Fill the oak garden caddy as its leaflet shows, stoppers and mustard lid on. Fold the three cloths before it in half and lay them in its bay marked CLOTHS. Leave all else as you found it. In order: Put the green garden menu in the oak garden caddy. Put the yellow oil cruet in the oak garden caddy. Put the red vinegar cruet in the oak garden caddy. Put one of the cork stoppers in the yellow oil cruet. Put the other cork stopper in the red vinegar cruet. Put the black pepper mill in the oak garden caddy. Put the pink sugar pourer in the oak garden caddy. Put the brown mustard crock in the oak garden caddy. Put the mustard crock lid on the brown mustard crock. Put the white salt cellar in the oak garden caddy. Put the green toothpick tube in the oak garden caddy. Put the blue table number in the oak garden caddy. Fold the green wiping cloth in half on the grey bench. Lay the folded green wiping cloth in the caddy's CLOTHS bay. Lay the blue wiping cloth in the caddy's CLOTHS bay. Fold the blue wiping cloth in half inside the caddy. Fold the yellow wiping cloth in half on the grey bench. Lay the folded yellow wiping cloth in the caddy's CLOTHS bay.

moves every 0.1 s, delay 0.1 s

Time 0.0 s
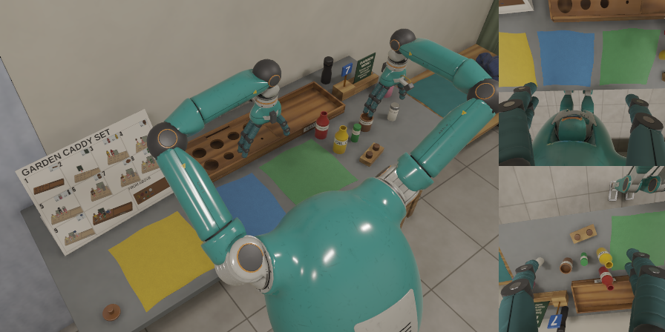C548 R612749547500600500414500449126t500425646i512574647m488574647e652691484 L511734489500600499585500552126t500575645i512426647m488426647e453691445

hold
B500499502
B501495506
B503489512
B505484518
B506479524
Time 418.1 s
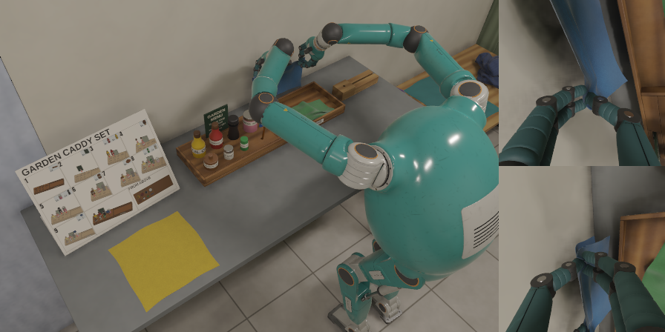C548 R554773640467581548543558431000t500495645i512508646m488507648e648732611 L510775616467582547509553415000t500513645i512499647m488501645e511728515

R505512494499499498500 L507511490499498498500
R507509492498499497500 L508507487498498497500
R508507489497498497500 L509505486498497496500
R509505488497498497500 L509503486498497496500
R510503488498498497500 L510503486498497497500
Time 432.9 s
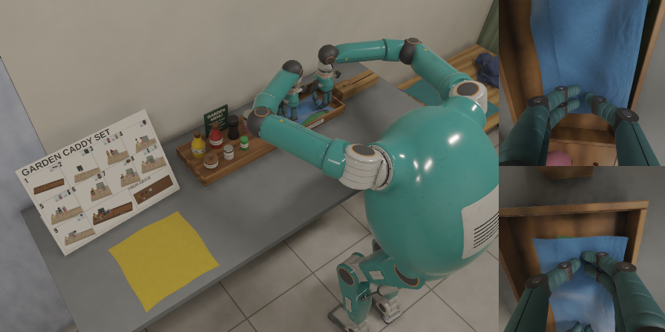C548 R570802610497600504558505419003t500489646i512510647m488510647e646743611 L536803586497600504558505419004t500511646i512490646m488490647e510740514

L500500500
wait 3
R500500500
R500501500 L500501500
L500502500
R500502500 L500502500
L500502500
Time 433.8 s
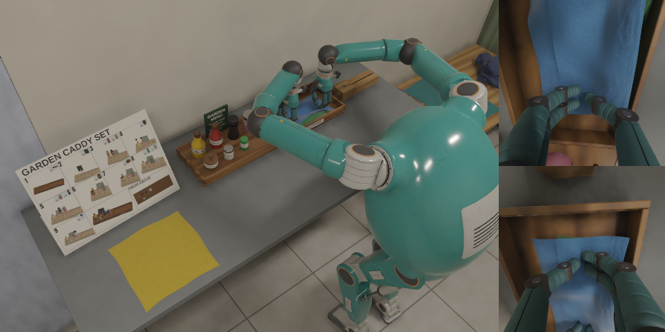C548 R569802610497600504558505419003t500489646i512510647m488510647e646743611 L536803586497600504558505419004t500511646i512490646m488490647e510741514

hold
R500501500 L500502500
hold
L500502500
R500501500
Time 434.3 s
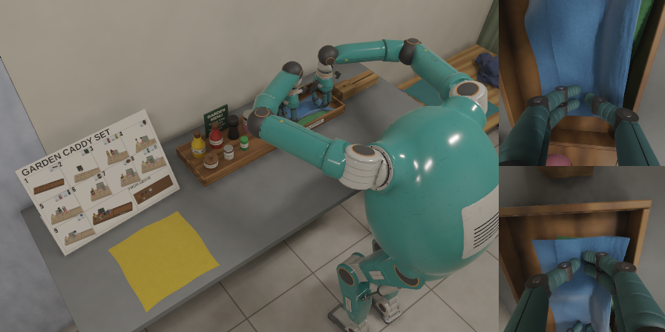C548 R569802610497600504558505419003t500489646i512510647m488510647e646744611 L536804586497600504558505419004t500511646i512490646m488490647e510741514

hold
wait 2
Ri500501500
L499501501t500501500
R499501502 L499501502
R498501503i500501500 L498501503
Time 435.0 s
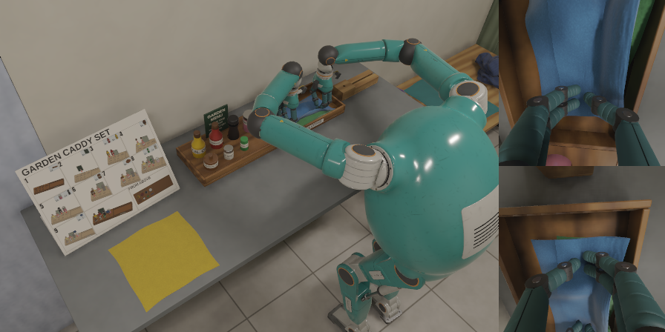C548 R569802610497600504558505419003t500489646i512510647m488510647e646744611 L536804586497600504558505419004t500511645i512490646m488490647e510741514

R497501504 L497501504
R497501504 L497501505
R496500505 L497501505
R496500505 L496500505
R497501505i500499500 L496500505t500499500
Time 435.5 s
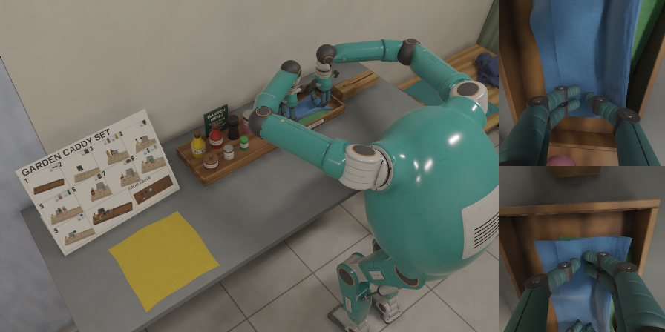C548 R568802612497600504558505419004t500489646i512511647m488510647e644744610 L534804588497600504558505419005t500512646i512490646m488490646e511741516

R497501505 L496501505
R497500505500500500500i500498500 L497501505
R497501504 L497501505t500499500
R497501503 L497501504
R498501502
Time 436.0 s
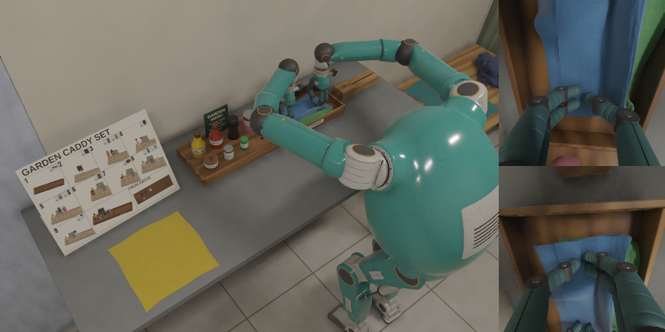C548 R567802614497600503558505419004t500489646i512510647m488510647e643744610 L533804590497600504558505419004t500511646i512490646m488490646e512741517

L499501501
hold
hold
L499501501
R501501500 L499501502
R501501498 L498501502
